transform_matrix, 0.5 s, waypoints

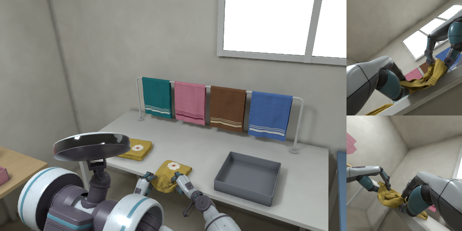R 638 -58 827, 45 69 -57, 31 49 82, 13, tips 22 42 154, 30 74 155, 6 77 155. L 631 77 824, 98 -1 -21, -21 1 -98, 0, tips 22 -44 153, 28 -67 155, 6 -63 154. Base. Camera -375 -598 1816, 79 42 -44, 45 -89 -4
right matrix: -0.840 0.305 0.449 0.638 0.542 0.485 0.686 -0.058 -0.008 0.819 -0.573 0.827; gripper: 0.013; thumb: 0.022 0.042 0.154; index: 0.030 0.074 0.155; middle: 0.006 0.077 0.155
left matrix: -0.013 -0.209 0.978 0.631 -1.000 0.008 -0.011 0.077 -0.005 -0.978 -0.209 0.824; gripper: 0.000; thumb: 0.022 -0.044 0.153; index: 0.028 -0.067 0.155; middle: 0.006 -0.063 0.154
base: 0.000 0.000 0.000

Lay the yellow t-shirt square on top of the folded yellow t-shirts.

right matrix: -0.840 0.305 0.449 0.636 0.542 0.485 0.686 -0.060 -0.009 0.820 -0.573 0.823; gripper: 0.000; thumb: 0.022 0.049 0.153; index: 0.030 0.062 0.155; middle: 0.006 0.066 0.155
left matrix: -0.012 -0.209 0.978 0.631 -1.000 0.008 -0.011 0.077 -0.005 -0.978 -0.209 0.824; thumb: 0.024 -0.071 0.143; index: 0.029 -0.048 0.147; middle: 0.007 -0.056 0.150
